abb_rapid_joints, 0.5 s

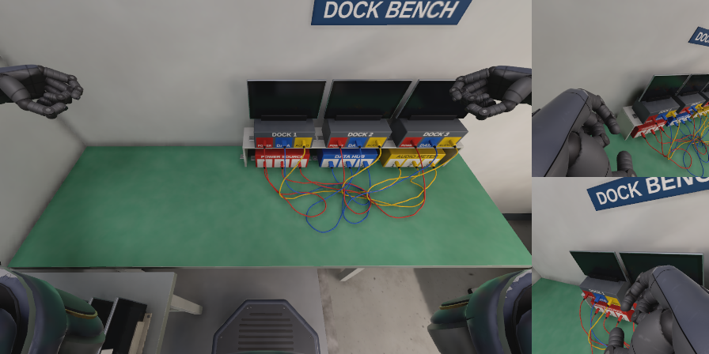R joints 76 83 -61 62 130 -91 1, 476 -384 1227, -17 81 -56, 98 20 0, 11, tips 18 28 107, 17 66 108, 6 44 74, -10 40 66, -22 39 59. L joints 67 72 -35 61 107 -103 8, 479 385 1227, -16 -81 -56, -98 19 1, 12, tips 18 -28 107, 17 -66 108, 6 -43 74, -10 -40 66, -21 -39 59. Torso joints 643. Base. Head 0 54. Camera 106 0 1495, 59 0 -81, 0 -100 0
T_ROB_R: MoveAbsJ [76.3,82.5,-60.8,61.6,130.3,-91.1,1.3], vmax, fine, tool0;
T_ROB_R: g_MoveTo 11.2;
T_ROB_R: Set_thumb [17.7,28.5,106.7];
T_ROB_R: Set_index [17.4,65.5,107.6];
T_ROB_R: Set_middle [6.4,43.8,73.9];
T_ROB_R: Set_ring [-9.9,40.2,65.9];
T_ROB_R: Set_little [-21.5,39.2,59.4];
T_ROB_L: MoveAbsJ [66.6,72.3,-34.9,61.4,106.9,-102.9,8.5], vmax, fine, tool0;
T_ROB_L: g_MoveTo 11.7;
T_ROB_L: Set_thumb [17.7,-27.9,106.8];
T_ROB_L: Set_index [17.4,-65.8,107.8];
T_ROB_L: Set_middle [6.3,-43.5,74.0];
T_ROB_L: Set_ring [-10.2,-39.7,65.8];
T_ROB_L: Set_little [-21.5,-39.1,59.4];
Set_torso [643.3];
Set_base [0.0,0.0,0.0];
Set_head [0.1,54.0];

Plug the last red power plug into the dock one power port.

Stop;
